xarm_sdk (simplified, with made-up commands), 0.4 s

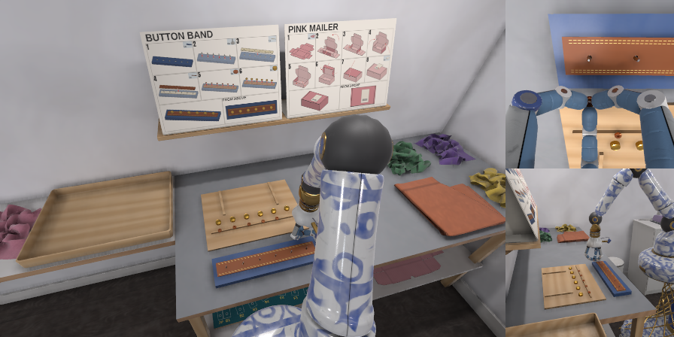R 437 -157 52, 0 0 -100, 51 86 0, 7, tips 0 -12 133, 10 5 133, -10 6 133. Base. Head -15 41. Camera 21 130 768, 73 -19 -66, -26 -97 0
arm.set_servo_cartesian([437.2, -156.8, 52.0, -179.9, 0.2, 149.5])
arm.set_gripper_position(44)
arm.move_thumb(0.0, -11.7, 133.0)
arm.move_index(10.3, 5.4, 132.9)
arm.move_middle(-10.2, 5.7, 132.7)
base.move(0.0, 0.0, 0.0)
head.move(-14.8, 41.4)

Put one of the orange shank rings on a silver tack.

arm.set_servo_cartesian([393.7, -155.6, 52.6, -179.8, -0.3, 149.5])
arm.set_gripper_position(0)
arm.move_thumb(0.0, -8.3, 130.5)
arm.move_index(5.8, 3.2, 129.4)
arm.move_middle(-5.6, 3.0, 129.3)
base.move(0.2, 0.0, 0.0)
